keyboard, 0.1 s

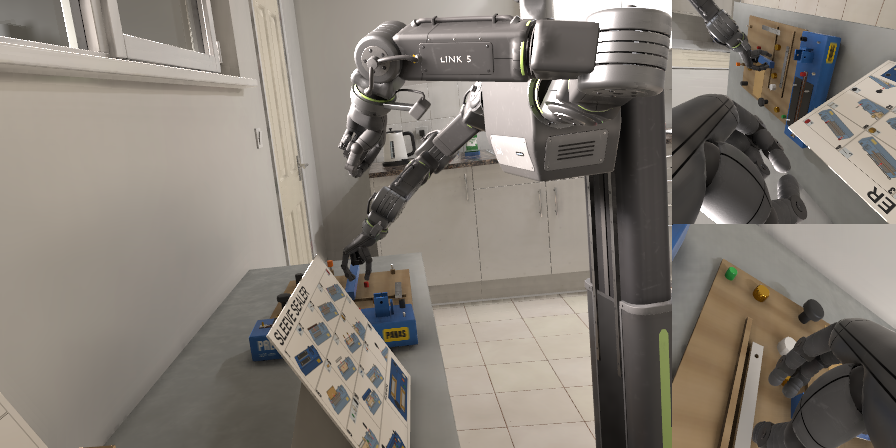R 5 423 1536, 0 100 0, -90 0 43, 28, tips 12 19 105, 20 60 105, 5 59 105, -8 33 55, -18 33 50. L 10 108 962, -57 82 -3, -25 -21 -95, 0, tips 15 -31 90, 16 -48 92, 5 -37 63, -9 -34 56, -18 -33 50. Base. Camera 535, -2 18 98, 99 13 0

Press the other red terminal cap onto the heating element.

R> d1 w18 e4 x1
